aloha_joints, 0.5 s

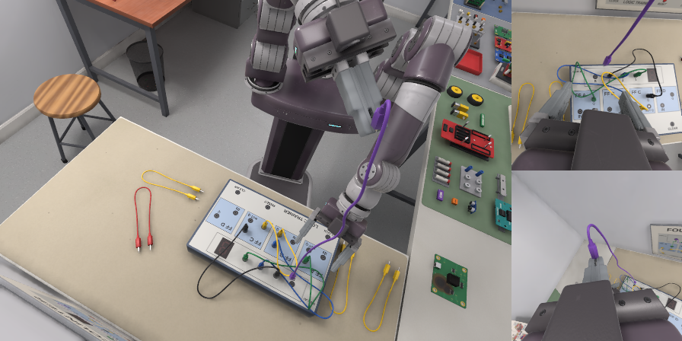R joints -6 18 -2 59 37 52 -16, 597 -30 585, 71 55 -44, 40 -83 -38, 2. L joints -12 29 14 93 41 13 -52, 591 40 168, 51 -26 -82, -45 -89 1, 90. Torso joints 715. Base. Camera 844 -139 806, -56 -1 -83, -20 97 12
[-0.214, 0.502, 0.239, 1.620, 0.707, 0.231, -0.899, 0.95, -0.099, 0.311, -0.036, 1.032, 0.647, 0.902, -0.271, 0.03, 0.715, 0.000, 0.000, 0.000]

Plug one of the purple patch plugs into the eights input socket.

[-0.214, 0.502, 0.240, 1.620, 0.708, 0.232, -0.900, 0.95, -0.194, 0.351, -0.048, 0.990, 0.558, 0.859, -0.167, 0.00, 0.715, 0.000, 0.000, 0.000]
